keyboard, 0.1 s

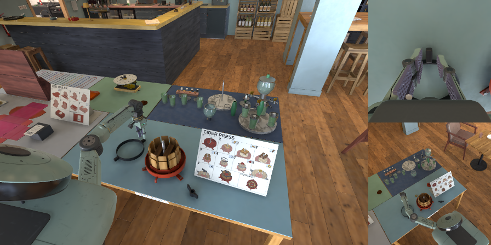R -323 890 1003, 1 100 0, 74 -1 -67, 29. Base. Camera 952, -2 62 79, 100 4 0

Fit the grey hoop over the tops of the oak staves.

-
